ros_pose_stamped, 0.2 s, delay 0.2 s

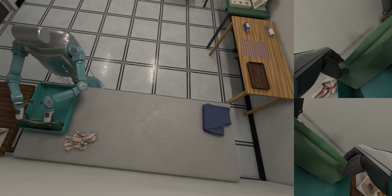R 660 -116 946, 18 0 -98, 98 0 18, 5, tips 16 39 123, 21 58 125, 4 59 125. L 659 101 944, 17 0 -98, -98 0 -17, 4, tips 17 -38 123, 21 -57 124, 4 -58 124. Base. Camera 855 879 2195, -39 2 -92, -10 99 6
right_pose: {position: {x: 0.6600, y: -0.1159, z: 0.9456}, orientation: {x: 0.703, y: 0.705, z: 0.061, w: 0.063}}
right_gripper: {position: 0.0050}
right_thumb: {thumb_x: 0.0156, thumb_y: 0.0388, thumb_z: 0.1230}
right_index: {index_x: 0.0209, index_y: 0.0581, index_z: 0.1247}
right_middle: {middle_x: 0.0040, middle_y: 0.0595, middle_z: 0.1248}
left_pose: {position: {x: 0.6593, y: 0.1007, z: 0.9444}, orientation: {x: -0.704, y: 0.705, z: -0.063, w: 0.060}}
left_gripper: {position: 0.0039}
left_thumb: {thumb_x: 0.0169, thumb_y: -0.0384, thumb_z: 0.1232}
left_index: {index_x: 0.0206, index_y: -0.0570, index_z: 0.1245}
left_middle: {middle_x: 0.0042, middle_y: -0.0576, middle_z: 0.1243}
base: {forward: 0.0000, left: 0.0000, turn_left: 0.000}

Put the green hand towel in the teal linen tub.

right_pose: {position: {x: 0.6325, y: -0.1163, z: 0.9262}, orientation: {x: 0.700, y: 0.703, z: 0.087, w: 0.089}}
right_gripper: {position: 0.0000}
right_thumb: {thumb_x: 0.0168, thumb_y: 0.0532, thumb_z: 0.1178}
right_index: {index_x: 0.0202, index_y: 0.0468, index_z: 0.1204}
right_middle: {middle_x: 0.0043, middle_y: 0.0536, middle_z: 0.1224}
left_pose: {position: {x: 0.6330, y: 0.1007, z: 0.9255}, orientation: {x: -0.702, y: 0.702, z: -0.085, w: 0.088}}
left_gripper: {position: 0.0000}
left_thumb: {thumb_x: 0.0175, thumb_y: -0.0532, thumb_z: 0.1171}
left_index: {index_x: 0.0201, index_y: -0.0458, index_z: 0.1201}
left_middle: {middle_x: 0.0045, middle_y: -0.0535, middle_z: 0.1229}
